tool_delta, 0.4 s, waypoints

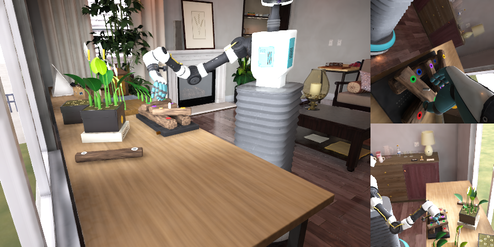R -157 259 1214, -27 94 -20, 74 7 -66, 54, tips 14 12 124, 21 81 126, 4 81 126, -12 82 122, -28 83 110. Base. Camera 383, -1 32 95, 100 2 0

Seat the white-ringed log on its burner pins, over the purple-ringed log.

R482532438510497516502t501499500i500501500m500501500r500500500l500502500 B500500500
